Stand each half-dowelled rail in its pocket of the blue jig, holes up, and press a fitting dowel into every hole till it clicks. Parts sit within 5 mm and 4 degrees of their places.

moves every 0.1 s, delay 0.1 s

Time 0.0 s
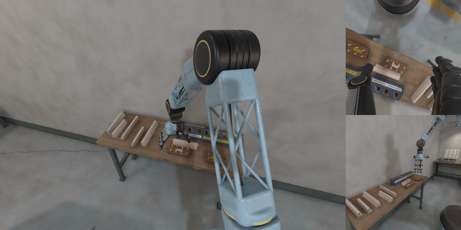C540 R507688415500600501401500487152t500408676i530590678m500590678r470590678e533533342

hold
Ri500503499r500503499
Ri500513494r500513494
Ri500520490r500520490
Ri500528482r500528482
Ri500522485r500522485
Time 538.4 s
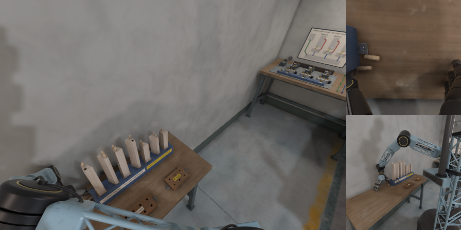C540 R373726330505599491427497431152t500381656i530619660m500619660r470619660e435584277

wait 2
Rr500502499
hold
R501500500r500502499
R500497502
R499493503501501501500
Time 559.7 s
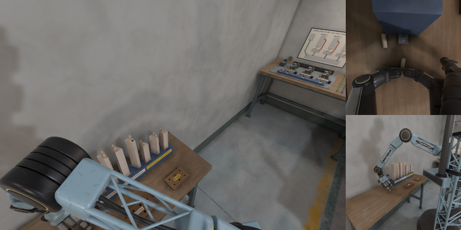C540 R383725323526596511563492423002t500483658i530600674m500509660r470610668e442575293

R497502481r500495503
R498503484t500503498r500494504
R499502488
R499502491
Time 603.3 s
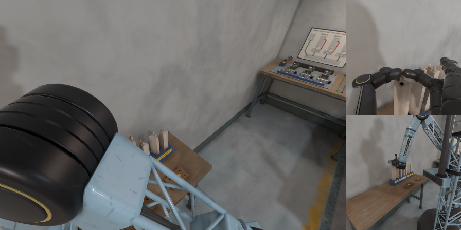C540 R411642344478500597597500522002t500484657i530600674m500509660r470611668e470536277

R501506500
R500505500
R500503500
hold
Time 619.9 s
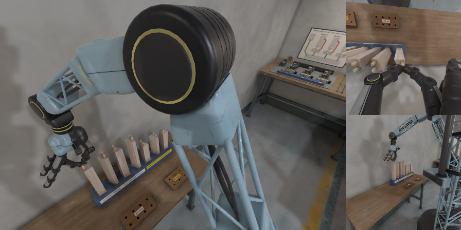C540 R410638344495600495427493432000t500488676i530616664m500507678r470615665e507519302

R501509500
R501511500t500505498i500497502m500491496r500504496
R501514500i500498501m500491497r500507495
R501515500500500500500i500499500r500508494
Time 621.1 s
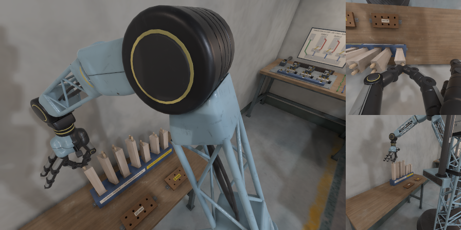C540 R411639344495600495424493436000t500488675i530618662m500506678r470620662e507520302

R515488511500531497500t500506497i500498502m500490495r500500499
R518491515500538497500t500507497i500498502m500489494r500499500
R519493516500541497500t500508497i500497502m500488494
R520495517500541497500i500498501m500487494r500502498
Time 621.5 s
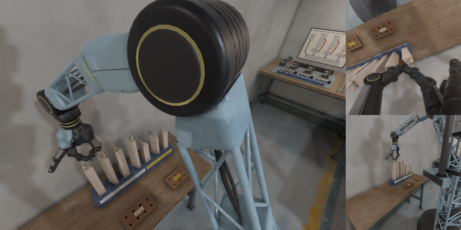C540 R418635350497600497402496483000t500488675i530616664m500506678r470614666e510517298

R519495518500541497500t500507497i500494504m500489495r500501500
R519496520501541497500t500501499i500492505m500496498r500499501
R518496520501541498500m500497498r500501499
R519497519501541498500i500497502r500501499e499498494
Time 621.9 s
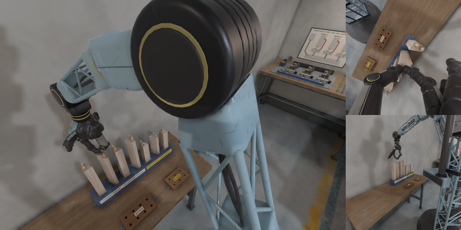C540 R425633357499600499406499534000t500488675i530609668m500507678r470614666e511516297

R519497520502541498500i500501500r500502499
R518497519502541498500i500502499
R518496519502541498500r500504497
R520496520502542498500t500501499i500501499
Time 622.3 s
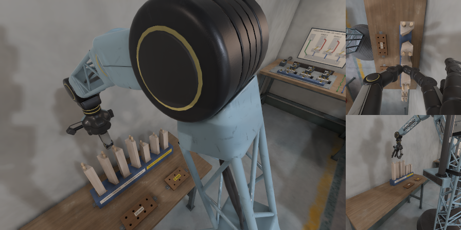C540 R433632366501600500447500585000t500487675i530609669m500507678r470615665e511516295

R519496520503541499500r500499500
R519497519503541499500r500500499
R519497519503541499500m500497499r500501499
R518497520503541499500r500496502
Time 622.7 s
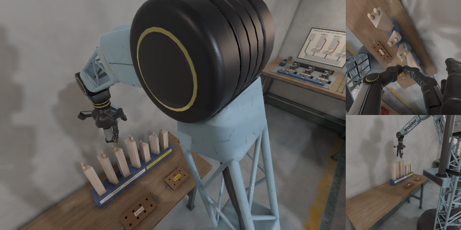C540 R441631374503600503503497600000t500487675i530610668m500507678r470615665e511516294

R518497520503541499500
R518497519503541500500
R518497518504538500500
R515498515503531500500
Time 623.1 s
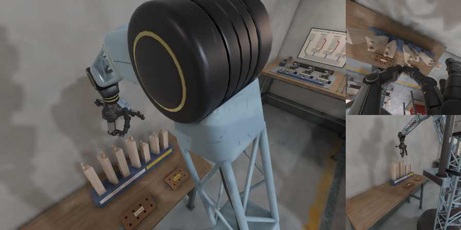C540 R449629382505600504557494582000t500487675i530610668m500507678r470610668e510516294

R511500510502522500500
R507506504501512500500
R505510499501505499500
R504509498
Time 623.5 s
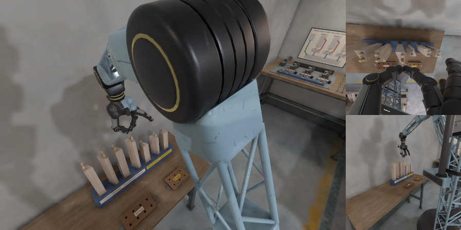C540 R452631384505600505573493568000t500487675i530610668m500507678r470610668e509516295

R502505499
R501502499
R501501499
hold
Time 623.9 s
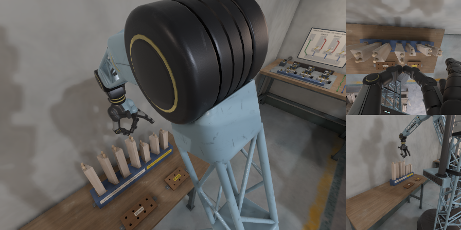C540 R453633383506600505573492568000t500487675i530610668m500507678r470610668e509516294

hold
Rt500502500
hold
R500502500
R500511501500499501500
R501519502t500502499m500496498
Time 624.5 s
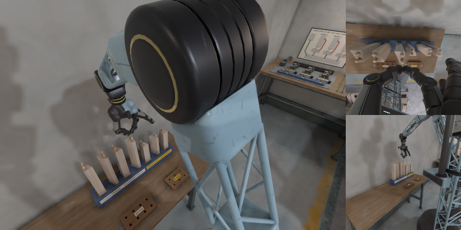C540 R453634384506600505573492568000t500487675i530610668m500507678r470610668e509517295

R501519501
R500512500
R501509499
R502511499
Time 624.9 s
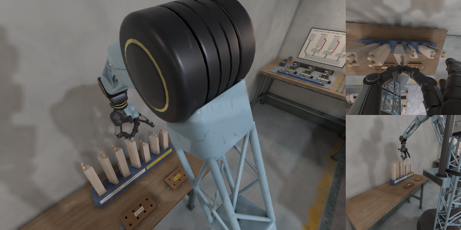C540 R453640384505600505573493568000t500487675i530610668m500507678r470610668e507518296

R501513499t500504499i500502499m500492498r500502499
R500515499i500504497m500492498r500504498
R500514499t500504499i500505497r500505497
Ri500504497r500504497
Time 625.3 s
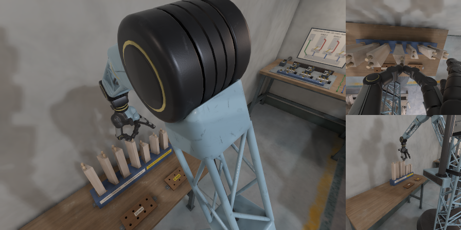C540 R453643384505600506573493568000t500487675i530613666m500506677r470613666e506518297

R500510499i500503498m500492498r500503498
hold
R500509499
R500501499
R500493499
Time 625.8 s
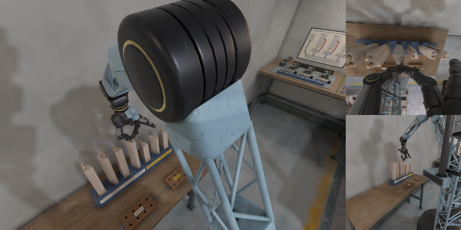C540 R453642384505600505573493568000t500487675i530616664m500506677r470617663e507518297

R502487497499503501500
R505482492499506502500t500503499i500503498m500497498r500502498
R511475483498514503500t500501500i500505496m500502500r500505496
R514471476497519503500t500497500i500506495m500505500r500506495
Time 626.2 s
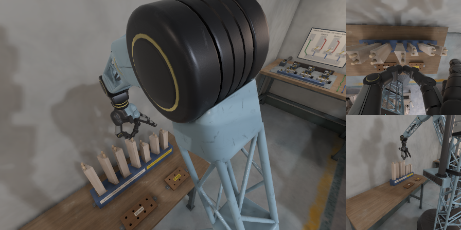C540 R454637381504600504577495564000t500487675i530618663m500506678r470617663e509516295

R513475478498518503500t500494500i500504496m500508500r500505495
R509484485498512502500t500490500i500505496m500510500r500503497
R504492492498507501500t500488500m500512500r500502498
R502496496t500487500m500512500r500502499
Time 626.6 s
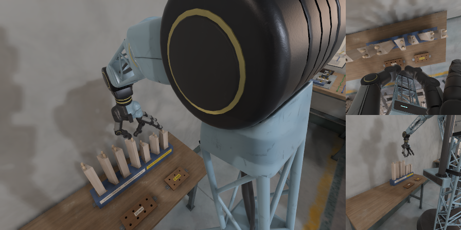C540 R459628374500600501589500546011t500481675i530622660m500515678r470623658e519512288

Rt500487500m500512500
Rt500487500m500512500
Rt500487500m500512500
Rt500487500m500512500
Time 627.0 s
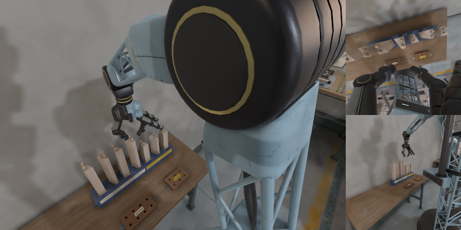C540 R459628373500600500590500544042t500465676i530625657m500531678r470625657e520511287

Rm500510500
Rt500495500
Rt500499500
hold
